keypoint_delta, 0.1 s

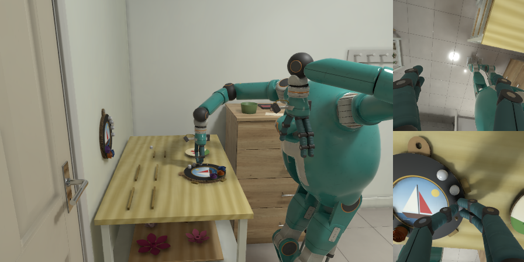R 19 581 1452, -1 100 0, -23 -1 97, 0, tips 0 -8 144, 12 6 146, -12 9 146. L 297 306 901, 1 100 0, -21 0 98, 126, tips 0 75 145, 12 -74 147, -12 -74 147. Base. Camera 619, 0 28 96, 100 0 0

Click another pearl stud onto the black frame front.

R499514501504500495502500504t500504500i500494498m500493498 L498499500499500501499500501 B500500500
